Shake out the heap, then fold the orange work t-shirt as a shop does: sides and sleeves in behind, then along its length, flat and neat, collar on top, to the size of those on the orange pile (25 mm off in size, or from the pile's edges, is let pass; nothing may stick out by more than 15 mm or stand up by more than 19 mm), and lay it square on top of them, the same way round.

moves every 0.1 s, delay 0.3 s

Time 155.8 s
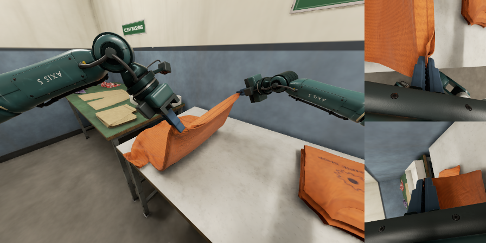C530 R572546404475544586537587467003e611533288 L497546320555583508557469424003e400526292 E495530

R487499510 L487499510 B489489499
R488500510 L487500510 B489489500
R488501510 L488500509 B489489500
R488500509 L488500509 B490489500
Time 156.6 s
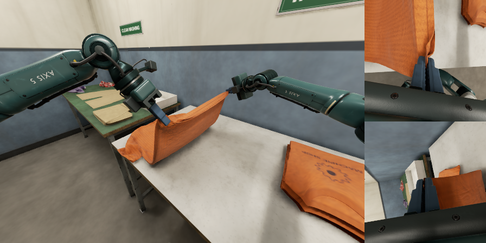C530 R562546413475544586537587467003e602532296 L486546328555583508557469424003e395529289 E495530

R491500508 L490500508 B491492499
R491500507 L490500507 B492492499
R491499506 L491500506 B493492500
R493500506 L493500506 B493493500
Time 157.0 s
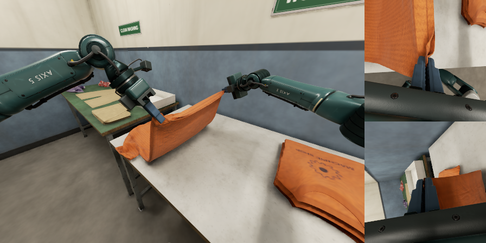C530 R557547417475544586537587467003e597532300 L482546332555583508557469424003e394530289 E495530

R493500506 L493500506 B494493500
R494499506 L493500505 B494494500
R494500505 L494500505 B495495500
R494501504 L495500504 B495495500
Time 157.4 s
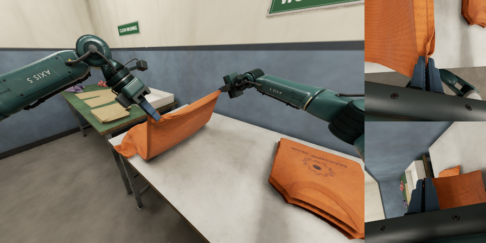C530 R554547419475544586537587467003e593532302 L479546334555583508557469424003e393530288 E495530

R495500504 L495500503 B496496500
R496500504 L496500503 B496496500
R497500503 L496499502 B497497500
R497500502 L497500502 B498497500
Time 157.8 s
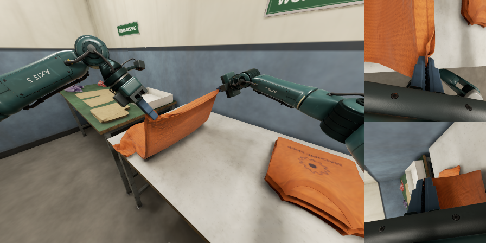C530 R551546421475544586537587467003e590532304 L476547336556583508557469424003e393531288 E495530

L498500501 B498498500
R499500501 L499500501
L499499500
R499499501
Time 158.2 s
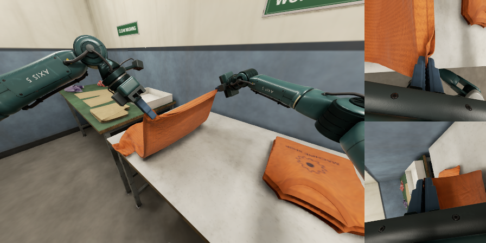C530 R550546422475544586537587467003e588532305 L475546337556583508557469424003e393531287 E495530

hold
R500500500 L500500500
hold
hold
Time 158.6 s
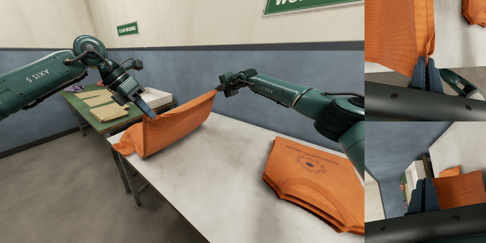C530 R550546423475544586537587467003e588532305 L475546338555583508557469424003e393531287 E495530

hold
hold
hold
R500500500
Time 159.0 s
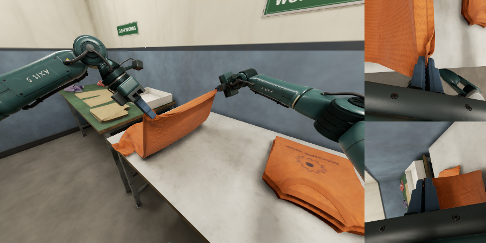C530 R550547423475544586537587467003e588532305 L475546338555583508557469424003e393531287 E495530

hold
hold
hold
hold
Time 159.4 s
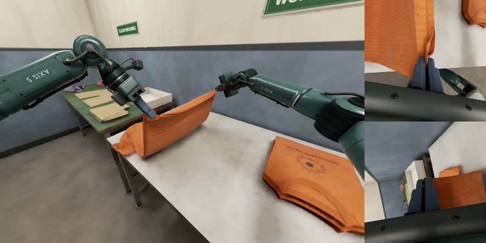C530 R550547423475544586537587467003e588532305 L475546338555583508557469424003e393531287 E495530

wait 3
R504505497499500499500 L503504497500500501500
R508510494498499498500 L507510493501499502500
R513517490496499497500 L513517489502498503500
R516520487495499497500 L516521487503497503500
R518523485495498496500 L518523485503497503500
R519523485495498496500 L517523485503497503500
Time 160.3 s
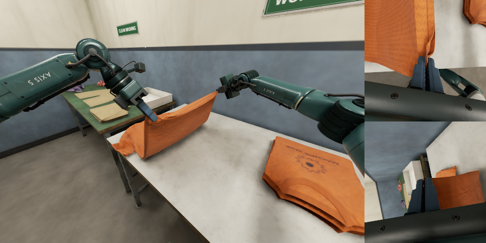C530 R552549421475546585539585465003e590533304 L477549336554584510558471424003e393531287 E495530

R519524486495498496500 L517523485503497504500
R518524486495498495500 L517523484502497504500
R518524485495498495500 L518523484502498503500
R518523485494499496500 L518523485503498503500
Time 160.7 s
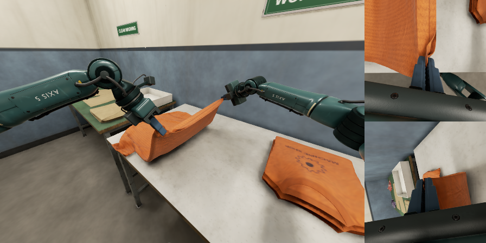C530 R559558415476553581544581460003e597535300 L484559330549586516563477426003e393533288 E495530

R518523485494499496500 L518523485503497504500
R518523485495498496500 L518523484503497504500
R518524485495498496500 L517523485503497504500
R517523486495499496500 L517523485503497504500
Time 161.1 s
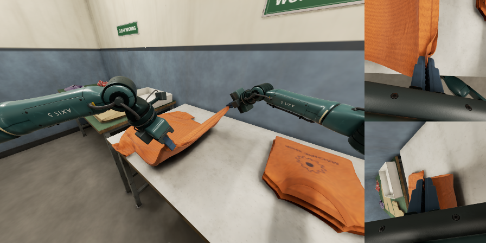C530 R566568409477561576549575455003e603538296 L491568324544587521567483427003e396533290 E495530

R517523486495499495500 L517523485502497504500
R518524485495500495500 L517524485502497504500e522497511
R518525485495500495500 L517524485502497505500e525499512
R518525485496500495500 L517524485502498505500e528501512
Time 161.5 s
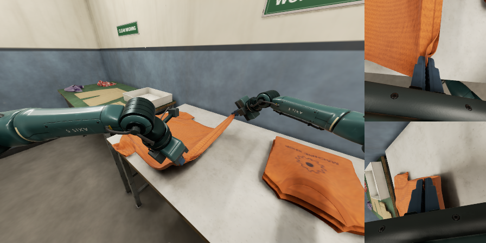C530 R573578402479567571555568452003e608540293 L499578317538589527571491430003e402534294 E495530

R517525485496500495500 L517524484502498505500
R517524485495500495500 L516524485502497505500
R517524485495500494500e506501493 L517524485502497505500
R518523485496500494500e506500494 L517523485502497505500
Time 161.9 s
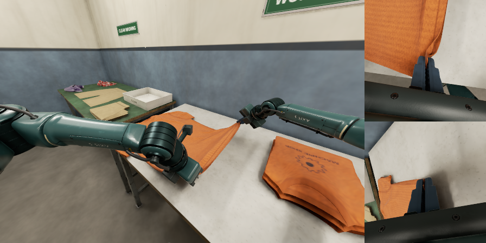C530 R581588396484573567559561448003e611542289 L506588311531590530574497432003e412533299 E495530

R518522485496500495500 L518522484502497505500
R519520484495500495500 L518520484502497505500
R519519484495500494500 L519519483501497504500
R520518483494500493500 L520518482501497504500
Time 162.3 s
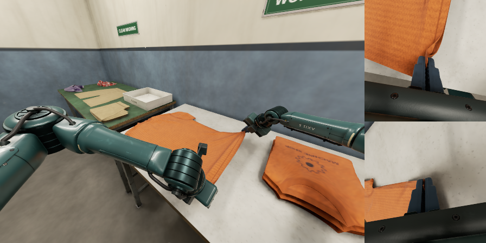C530 R588598390490578562564553444003e614543285 L513598305523591534577505436003e426536303 E495530

R521517482494500492500 L520516482501498504500
R522515481494501491500 L521514482502498504500
R518511484495501492500 L518511484501498503500
R513507489496500494500 L513508488501498502500
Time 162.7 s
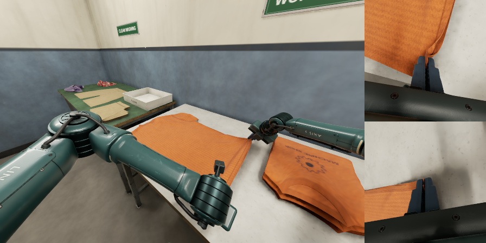C530 R596606383496583556568543440003e617544282 L521606298516592537579511439003e442540305 E495530

R507504495 L506504494
R503502498 L502501498500500500500
hold
hold
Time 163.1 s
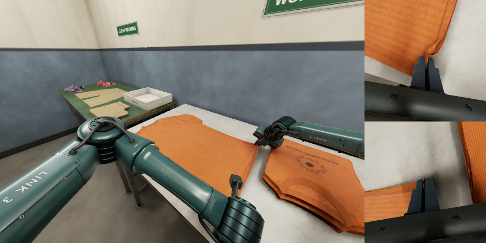C530 R602610377505586550571532438003e619545280 L528610292511591539580515442003e455542303 E495530

hold
E502503
E510516
E519530
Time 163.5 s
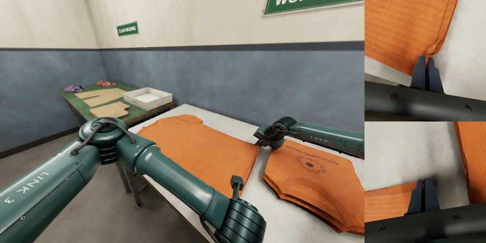C530 R603611377505587550571532438003e619545279 L528610292511591539580515442003e456543303 E495530

E522535
hold
hold
hold
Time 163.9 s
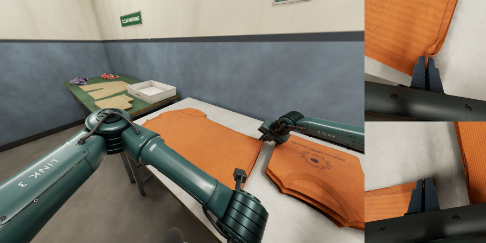C534 R609609372507587550569532434003e621543274 L531609291513591538577515438003e460541305 E497534

hold
hold
hold
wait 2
R500501500499500499510 L500502499500500500505
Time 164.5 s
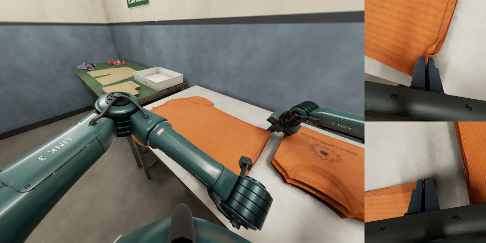C538 R615607368510587549566532432003e623542270 L533607290515591538574515435003e463540307 E500538

R501501499498500499509 L501504499500500500508
R501501499498500499500 L501504499
R501501499498500499505 L501502499500500500506
R501501499497500498500 L502501498
R502500498497500499507 L502500498500500500504
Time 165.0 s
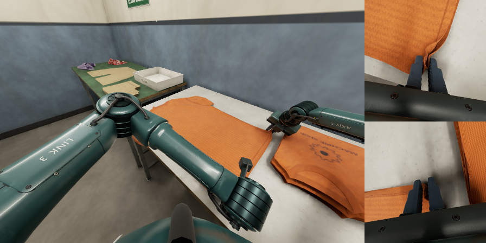C538 R616608368510587548566530431012e623541270 L533608290515591538574515435011e463540307 E500538

R502499498498500499500 L502499498
R503497497498500499504 L503499497500500500505
R503496496498500499500 L504498496
R504496496498500500500 L504497496
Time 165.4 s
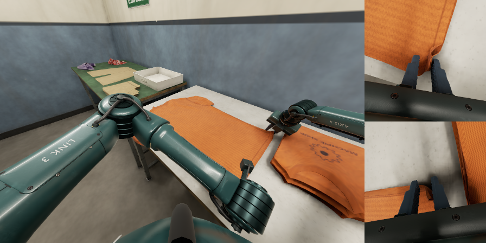C538 R616608367512589545566526430022e622541271 L534609289515591538574515435021e464541307 E500538

R503497497 L503498498
hold
R500500500 L500500500
hold
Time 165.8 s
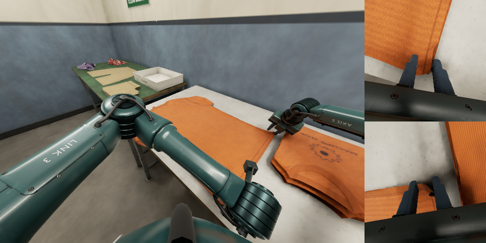C538 R617607366512590542567524429026e622541271 L536608287515591538574515435026e466540307 E500538

R500499500500500499503 L500498500500500500503
R501492500499500499500 L500491499
R501482500498499499507 L501482499499499501509
R501471499497499498500 L501472499498499501500
R501465499496500497503 L501465499497499500503
